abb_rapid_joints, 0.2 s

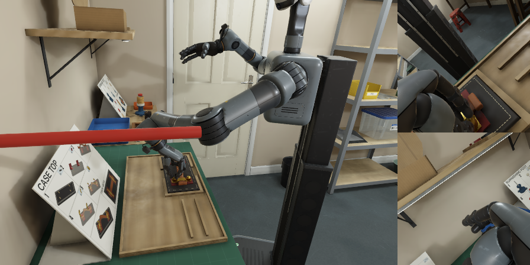R joints 9 81 21 136 -103 52 -75, 461 -119 1330, 35 85 -40, 91 -40 -5, 96, tips 17 -13 122, 29 106 123, 6 107 125, -18 107 121. L joints 50 49 -66 89 102 -94 -117, 458 186 878, -1 1 -100, 96 27 -1, 4, tips 17 -37 123, 24 -57 125, 6 -58 124, -13 -41 62. Torso joints 753. Base. Camera 218 1036 1440, 15 -91 -38, -98 -19 5
T_ROB_R: MoveAbsJ [8.7,80.6,20.7,136.5,-103.4,52.4,-74.7], vmax, fine, tool0;
T_ROB_R: g_MoveTo 96.0;
T_ROB_R: Set_thumb [16.8,-12.7,121.9];
T_ROB_R: Set_index [29.1,105.9,123.5];
T_ROB_R: Set_middle [5.6,107.0,124.6];
T_ROB_R: Set_ring [-18.0,106.8,121.1];
T_ROB_L: MoveAbsJ [50.4,48.8,-65.9,89.4,101.6,-94.4,-117.2], vmax, fine, tool0;
T_ROB_L: g_MoveTo 3.8;
T_ROB_L: Set_thumb [16.6,-37.4,122.9];
T_ROB_L: Set_index [24.4,-57.0,124.6];
T_ROB_L: Set_middle [5.6,-58.5,123.9];
T_ROB_L: Set_ring [-13.3,-41.2,61.6];
Set_torso [753.2];
Set_base [0.0,0.0,0.0];

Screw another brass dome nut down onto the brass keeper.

T_ROB_R: MoveAbsJ [9.1,80.8,20.7,136.5,-103.3,52.6,-74.5], vmax, fine, tool0;
T_ROB_L: MoveAbsJ [48.3,52.7,-64.0,91.9,104.5,-87.5,-107.0], vmax, fine, tool0;
T_ROB_L: g_MoveTo 9.6;
T_ROB_L: Set_thumb [17.1,-35.2,123.3];
T_ROB_L: Set_index [24.4,-61.0,124.6];
T_ROB_L: Set_middle [5.6,-61.5,123.9];
T_ROB_L: Set_ring [-13.2,-41.3,61.6];
Set_torso [751.7];
Set_base [-0.1,0.1,0.0];
